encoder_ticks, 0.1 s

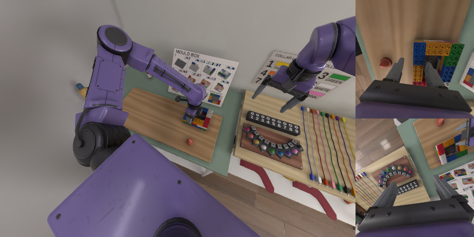R joints 135 10 49 77 114 93 -163, 538 -56 355, 0 0 -100, 0 100 0, 94. L joints 116 43 41 115 -66 -65 -5, 440 201 104, 0 0 -100, 99 10 0, 56. Torso joints 762. Base. Head 38 59. Camera 103 42 704, 40 31 -86, 61 -79 0
3587,2162,2601,2929,3341,3106,189,94,3373,2536,2514,3353,1301,1312,1988,56,762,0,0,2048,2479,2722

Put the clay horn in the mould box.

3588,2163,2601,2931,3341,3104,190,94,3383,2531,2521,3433,1260,1311,1936,56,762,0,0,2048,2479,2722
